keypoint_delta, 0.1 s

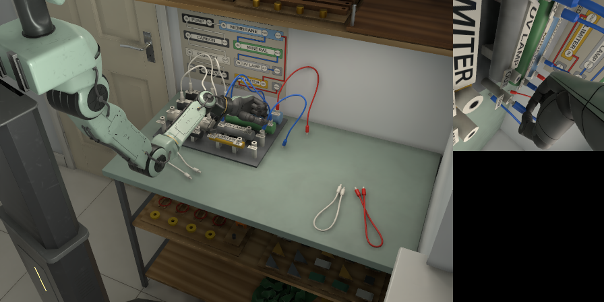R 113 1123 1486, 89 27 -36, 31 23 92, 0, tips 25 45 130, 25 62 131, 8 54 75, -13 52 67. Base. Camera 1249, -3 65 76, 100 4 0

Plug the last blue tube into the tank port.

R500500500500500500500500500t499516490i503486491m500500500r500500500 B500500500
